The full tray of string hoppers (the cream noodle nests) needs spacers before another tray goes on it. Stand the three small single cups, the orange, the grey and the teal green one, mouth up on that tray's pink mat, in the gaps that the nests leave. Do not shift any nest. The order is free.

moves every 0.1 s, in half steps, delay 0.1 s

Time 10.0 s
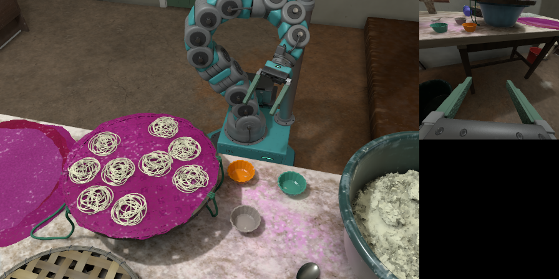C547 R527683452451550429419503558080e507631517

hold
R498496499
R498484499e500484500
R498468499e500466500
R500456500e500456500
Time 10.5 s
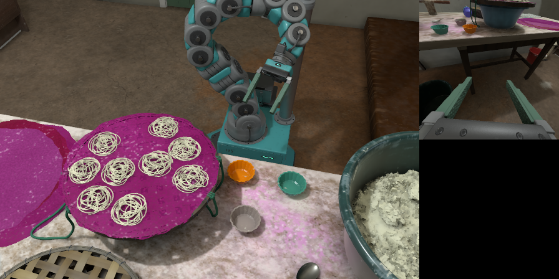C547 R527681452451550429419503558080e507630517

R499448502e498454499
R497448501e498456499
R498454499e500458500
R501460498e502460501
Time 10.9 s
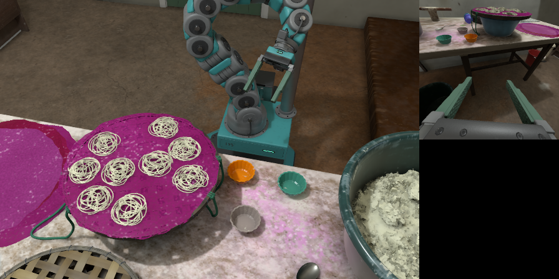C547 R527670452451550429419503558080e507620517

R500460500e502460501
R498460499e500460500
R498460499e500460500
R498464499e500460500
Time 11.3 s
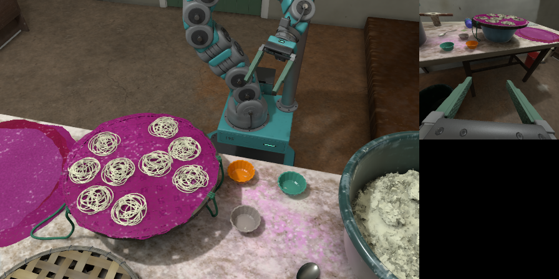C547 R527661452451550429419503558080e507611517

R500472500e504462501
hold
hold
hold
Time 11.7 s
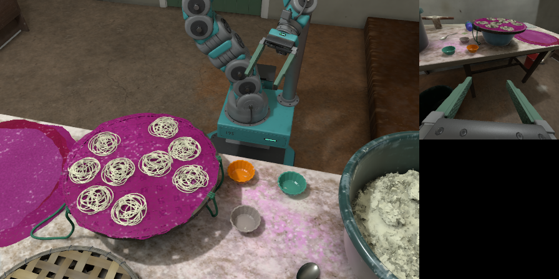C547 R527657452451550429419503558080e507604517

hold
hold
R502496480503498499500e503498509
R507492458503496499500e509496511
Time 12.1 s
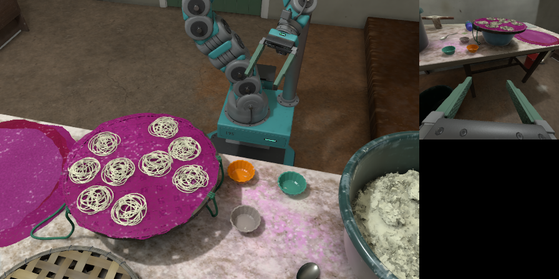C547 R528657452451550429418503558080e507604517

R511490437504492499500e505496489
R514490423507488498500
R517488411508484496500
R520484402509482497500
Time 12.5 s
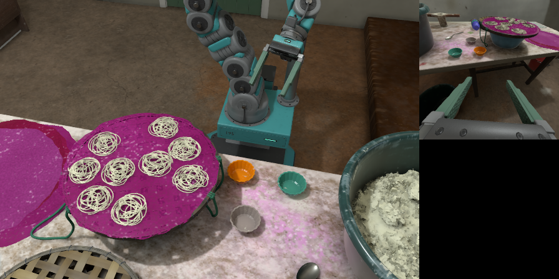C547 R530655437455554428415501553080e509603514

R523484394510480495500
R521484391510478495500e485508428
R521486391510476495500e486510424
R520490389512478495500e494510425
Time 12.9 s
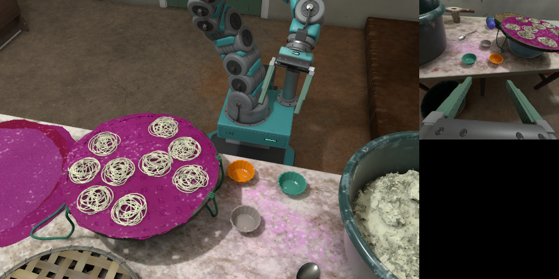C547 R535652415467562428409499541080e508603500

R518496390510478495500e501512425
R520502391508478494500e503516423
R515512398508482496500e506518427
R512524407505484497500e509522432
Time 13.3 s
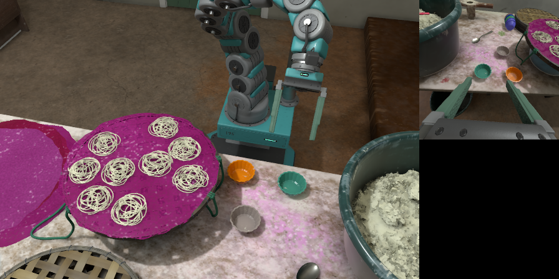C547 R539652391480570431404499527080e508606483

R508530429503488497500
R500526458501494498500
R500518481500496500500
R500510494
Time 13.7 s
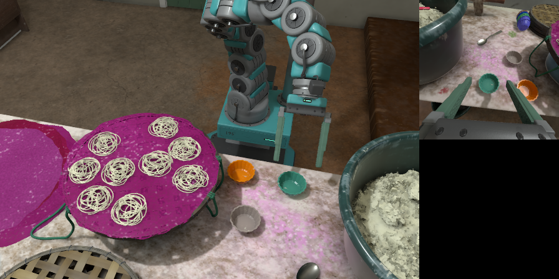C547 R540658378485572432402500521080e509610471

R499502497
hold
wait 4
R497496503
hold
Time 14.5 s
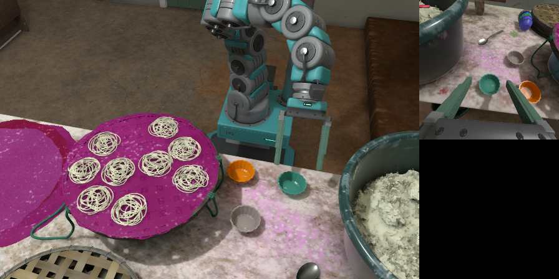C547 R540659377486572432402500520080e510610470

R497496503
hold
hold
hold
R496512499
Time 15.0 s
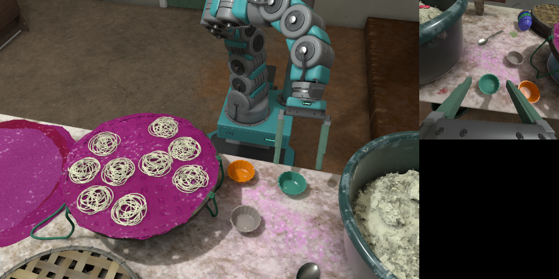C547 R540659378486572432402500520080e509610471

R495526494
R492534491
R490536491
R493538489
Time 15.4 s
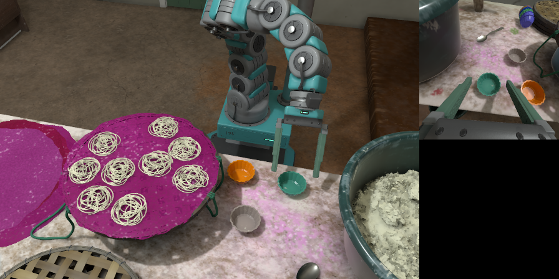C547 R539665376485572432402499520080e509612470

R497536491501498498497e492522487
R496526492e492520487
R495516494
hold
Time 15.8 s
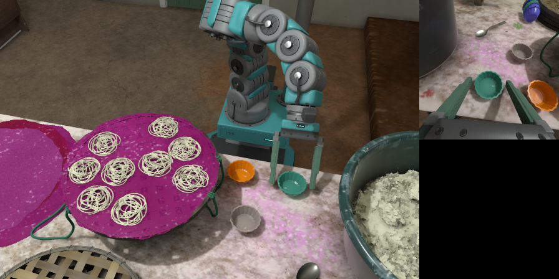C547 R538672374487572432402500520077e507617467

R499500502498500499497
hold
R499498502500500500497
hold
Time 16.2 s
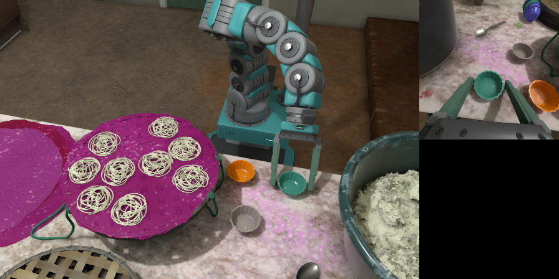C547 R538673373487572432402500520071e507617467

R497498501500500500497
hold
R499498502500500500497
hold
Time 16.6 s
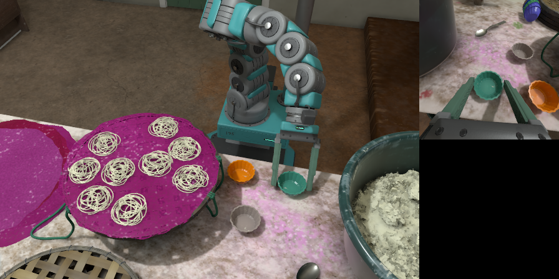C547 R538673373486572432402500520065e507617467

R499498502500500500497
hold
hold
R494478500
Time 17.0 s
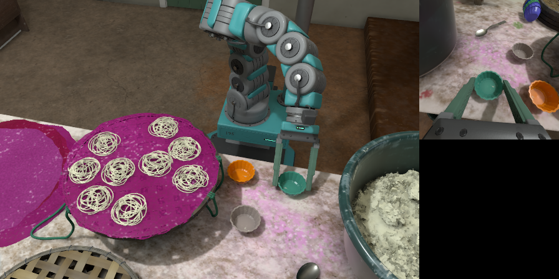C547 R538673373486572432402500520063e508617467

R484456497498502499497
R462436488498504499496
R442426478500506500508
R425424470497512501500
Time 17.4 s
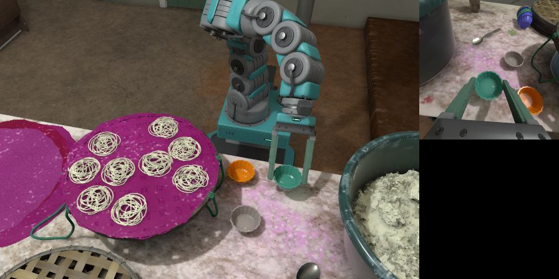C547 R533662371486572433402500521062e507614468

R420428467497514501500e499480489
R417432465497516503500e503484484
R412434466497518503500
R412434466497518503500
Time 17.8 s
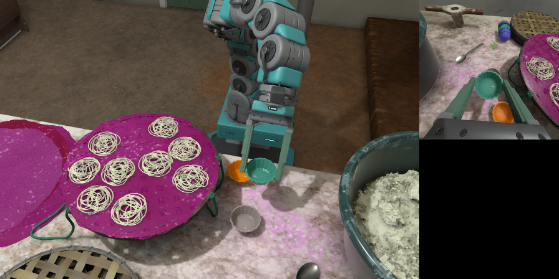C547 R515648364479572434405501531062e506610465

R412438466495518503500
R422448469495516503500
R431460472497514503500
R436466476497512503500
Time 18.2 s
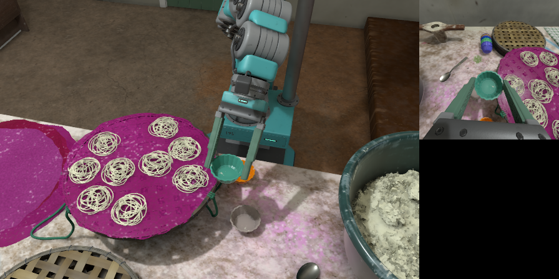C547 R498636357471571436409501542062e511606460

R446476479497510503500
R449482482499510504500e544508459
R453486483499508504500e543514451
R455490482499506502500e529520446
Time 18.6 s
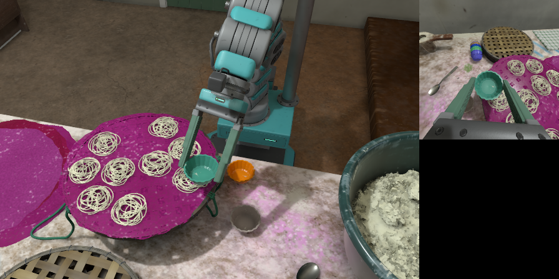C547 R486631353466571438412500548062e521606452

R453494481497506501500e507518452
R437510474497508501500e475516459
R433522473497508501500e455510471
R453530483e453502496
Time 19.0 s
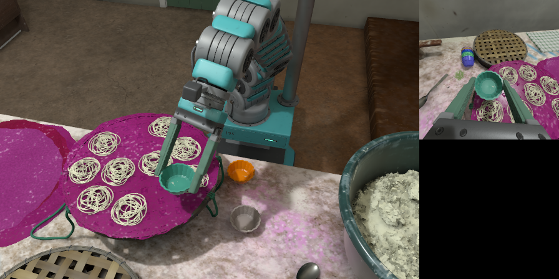C547 R475632347462570439415499553062e522610441

R478524495e462494513
R495508503498500499500e481494513
R497504501e494500500
Re499502497
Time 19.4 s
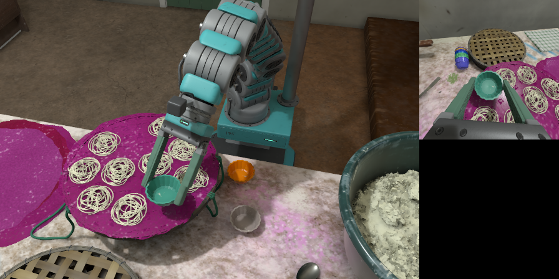C547 R470637345461569439416500554062e515610442

hold
hold
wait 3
R501500504
hold
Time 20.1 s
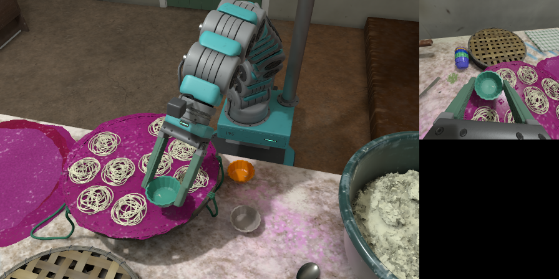C547 R470637345461569439416500554062e514610442

hold
hold
R500506500
R502514501
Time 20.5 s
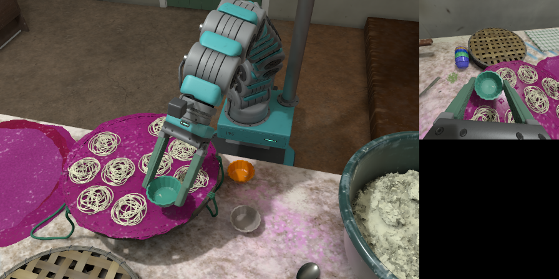C547 R470637345461570440416500554062e514610443

R504518501
R504516501
R504516501
R501514503
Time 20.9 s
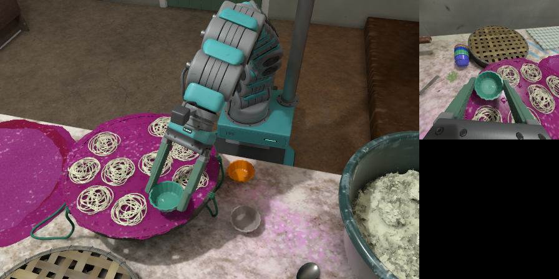C547 R471641345461569440416500554062e512610444

R499510504
R497506501501500498518
hold
hold
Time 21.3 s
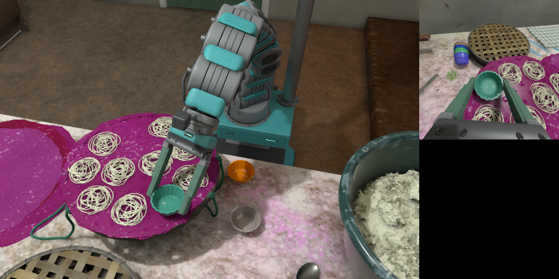C547 R471644345461570440416500554062e511610445

hold
hold
hold
hold
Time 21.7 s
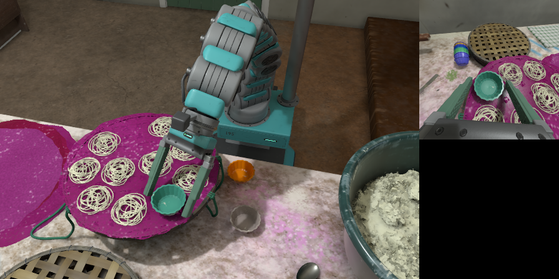C547 R471644345462570440416500554080e511610445

hold
R505480506
R514460509
R543454516500502500500
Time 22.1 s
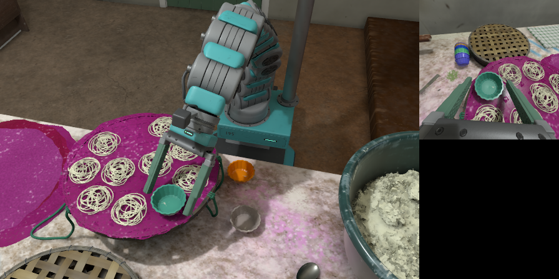C547 R472642345462570440416500554080e512610445

R573460521501504498500
R591478522503504499500
R598500522505506497500
R597524520505506497500
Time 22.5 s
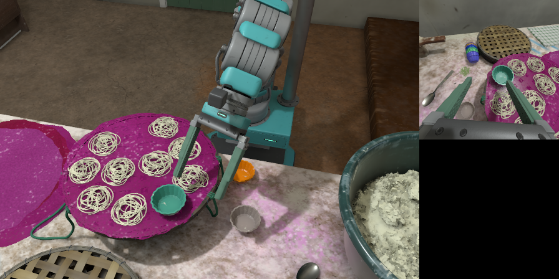C547 R489635349460571441417500556080e521605448

R593542519503506497500
R579558521503506497500
R562574522504506495500
R538582518504504495500e501516504
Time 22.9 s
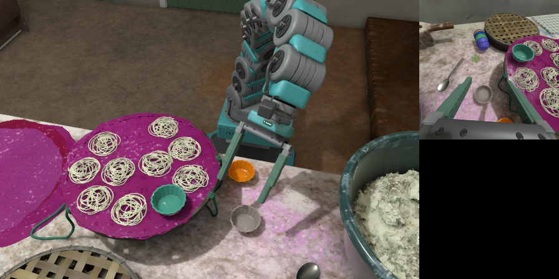C547 R508646353458573445420499560080e531603451

R517580512503504497500e490520497
R504560501
R496538499
R494516500
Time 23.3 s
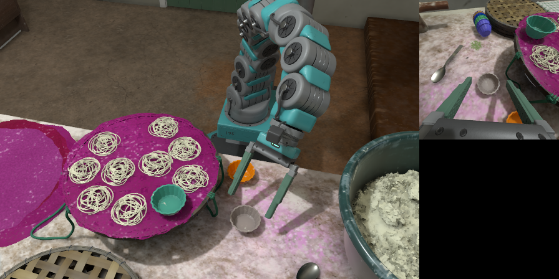C547 R512661354458574447422500562080e530606452

R497504501501500498500
hold
hold
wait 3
R496512499
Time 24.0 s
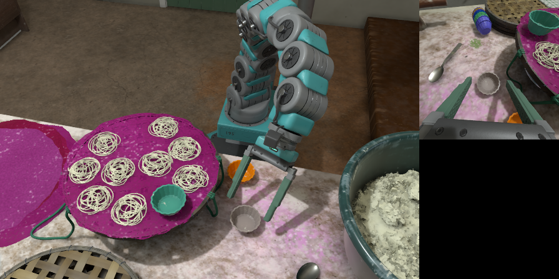C547 R511663354458574448422500562080e530607451

R494528494
R490536491
R492536493500500500497
R491528495
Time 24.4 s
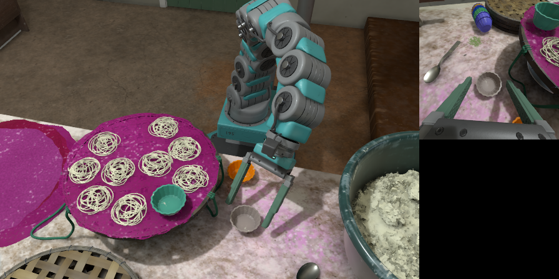C547 R510668353458574448422500562080e529609449

R495516496
R496506499500500500496
hold
R499498502498500499497
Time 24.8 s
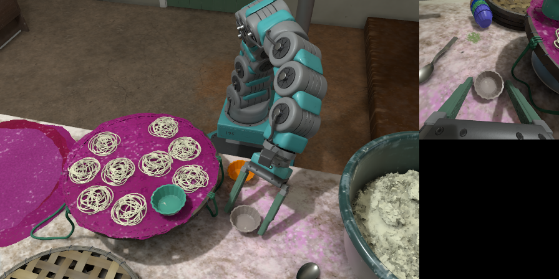C547 R509673352458575448422500562076e528611448

hold
R497498501500500500497
R497498501
R499498502500500500497
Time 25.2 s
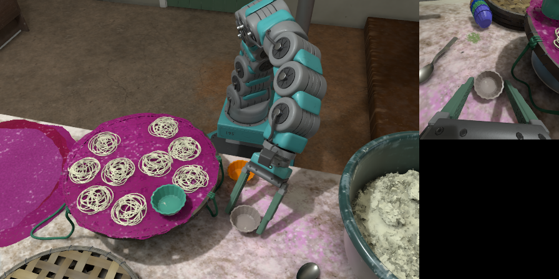C547 R509673352458574448422500562070e528611448

hold
R499496502500500500497
hold
R499498502500500500497
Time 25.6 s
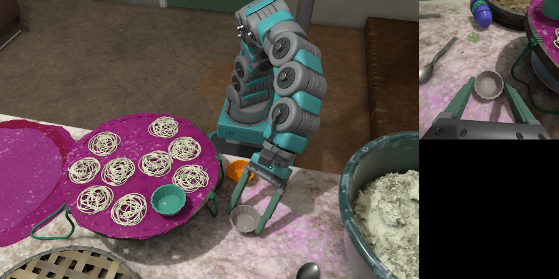C547 R509673352458574448422500562064e528611448

hold
R497496501
R497480501
R499458504
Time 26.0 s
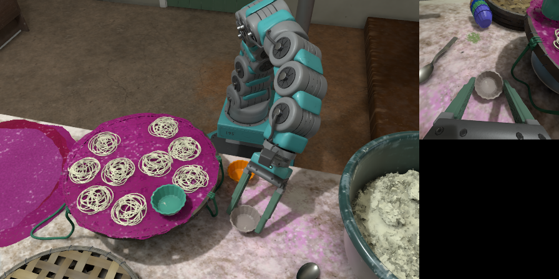C547 R509673352458574448422499562062e528611448

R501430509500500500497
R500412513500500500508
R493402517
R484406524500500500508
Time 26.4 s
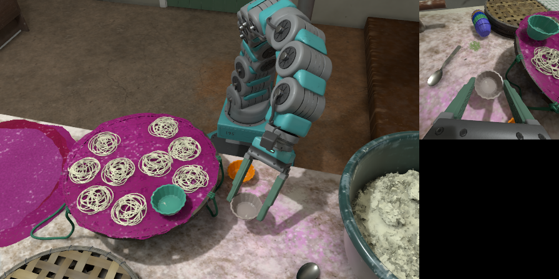C547 R509659353459575448422500562063e530606450

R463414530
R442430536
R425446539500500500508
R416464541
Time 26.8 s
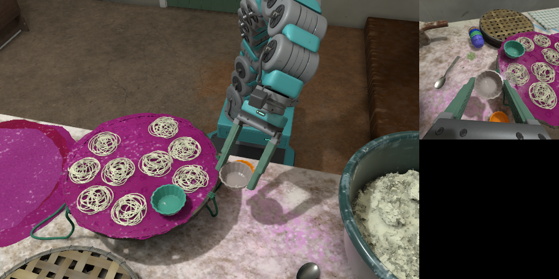C547 R502641359459575448422500562063e527601455

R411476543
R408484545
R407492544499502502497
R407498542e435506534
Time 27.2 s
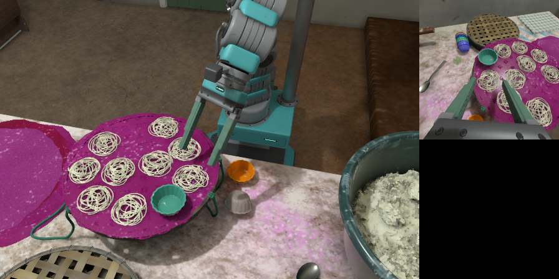C547 R483635368459575448421500562061e515598463

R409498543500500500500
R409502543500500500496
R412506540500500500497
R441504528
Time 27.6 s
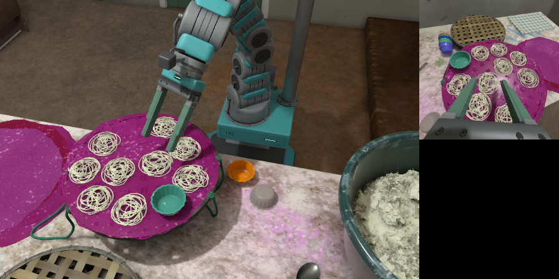C547 R463635377458575448422500562057e501599471

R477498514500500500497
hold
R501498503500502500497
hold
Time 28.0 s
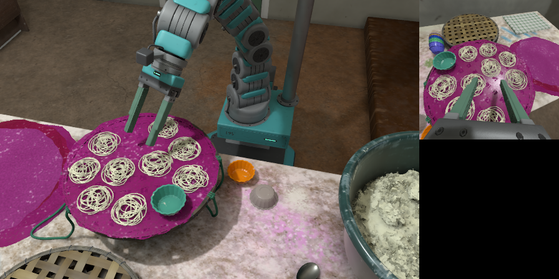C547 R456636380459575448421500562052e496600474

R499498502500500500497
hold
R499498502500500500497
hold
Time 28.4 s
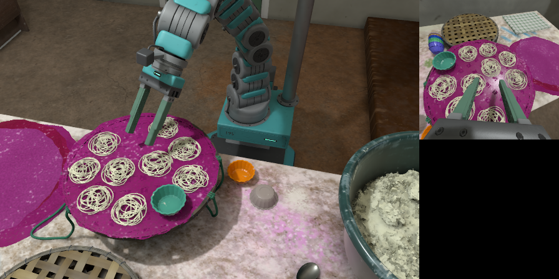C547 R456636380459575448422500562046e496600474

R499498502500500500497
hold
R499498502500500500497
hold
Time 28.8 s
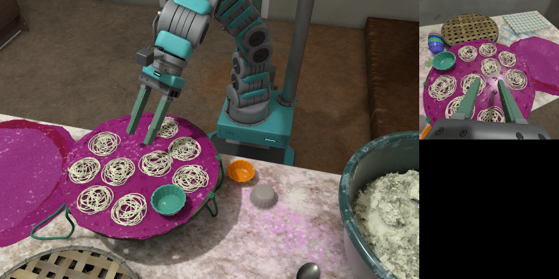C547 R456636380459575448422500562040e496600474

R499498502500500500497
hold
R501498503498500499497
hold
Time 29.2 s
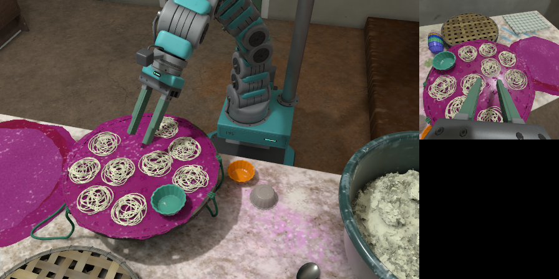C547 R455636380459575448422500562034e496600474

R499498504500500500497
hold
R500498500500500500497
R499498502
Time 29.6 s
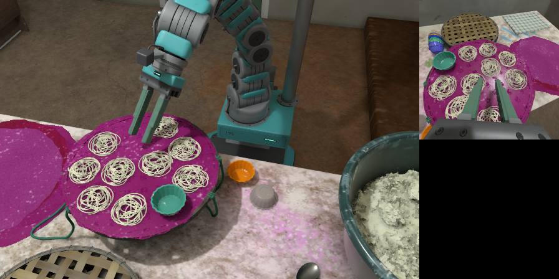C547 R456636380459575448422500562028e496600474

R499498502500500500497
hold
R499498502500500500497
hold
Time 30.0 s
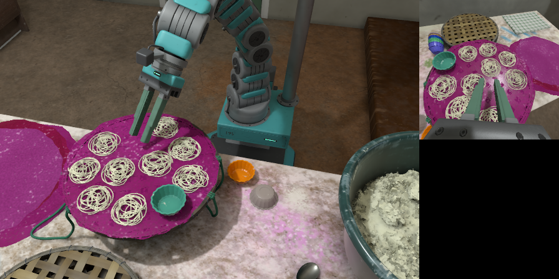C547 R456636380459575448422500562022e496600474

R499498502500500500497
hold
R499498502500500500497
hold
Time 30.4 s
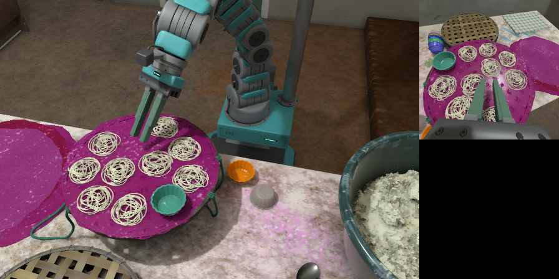C547 R456636380459575448422500562016e496600474

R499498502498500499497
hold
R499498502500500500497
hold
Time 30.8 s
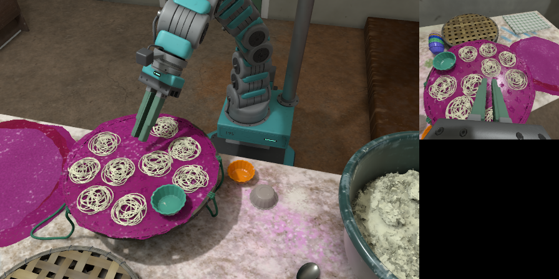C547 R456636380459575448422500562010e496600474

R501498503500500500540
R515500507500500500540
R532502510500498500540
R558502514500496500540
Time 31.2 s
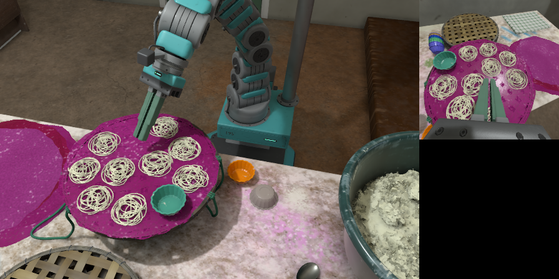C547 R457636380459575448422500562004e497600474

R581504517500494500540
R593506519500492500540
R597508520501490498540
R597508520501490498540
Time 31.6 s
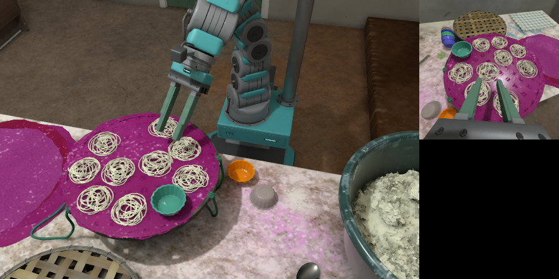C547 R473637383460574446419499559039e502597481

R595514519503490499533
R593524519503490499500
R591534518501490496500
R582548513501490496500e515508511
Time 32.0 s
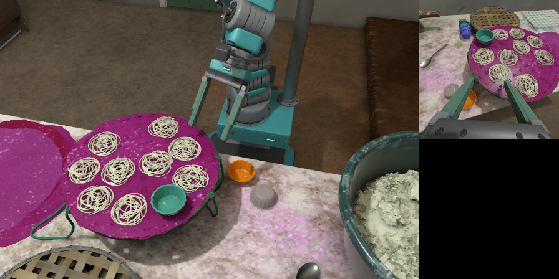C547 R493640387464574444415499553075e509595486

R571558508501490498500
R553570498501490498500
R532574493503492499500
R514560490
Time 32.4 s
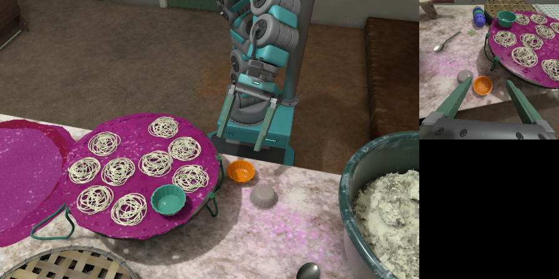C547 R509653389468575442412500547080e513597488

R502538492501496498500
R499518496
R496506499
hold
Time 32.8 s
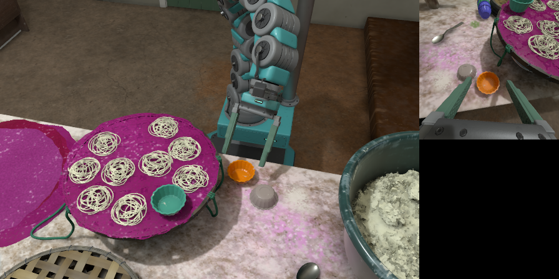C547 R511663386470575441411500545080e514600485

hold
R497512497
R494528492
R493536487
